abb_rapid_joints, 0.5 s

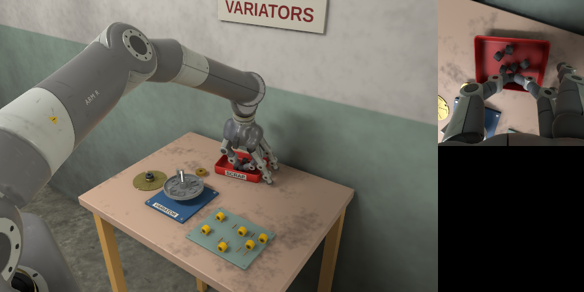R joints -42 76 -37 54 38 62 45, 744 379 42, 13 20 -97, 51 -85 -11, 9, tips 0 -16 175, 30 99 175, 0 16 177, -30 99 175. Torso joints 879. Camera 127 -366 665, 50 70 -50, 80 -59 -3
MoveAbsJ [-42.5,76.3,-37.0,53.6,38.4,61.5,45.1], vmax, fine, tool0;
g_MoveTo 8.6;
Set_thumb [0.0,-16.3,175.0];
Set_index [30.3,99.5,174.9];
Set_middle [0.0,15.6,177.4];
Set_ring [-30.3,99.4,175.0];
Set_torso [879.0];

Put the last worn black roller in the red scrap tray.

MoveAbsJ [-42.7,76.2,-36.9,54.0,38.7,61.0,45.2], vmax, fine, tool0;
g_MoveTo 14.6;
Set_thumb [0.0,-20.3,175.2];
Set_index [30.3,99.3,175.0];
Set_middle [0.0,18.9,177.7];
Set_ring [-30.3,99.2,175.1];
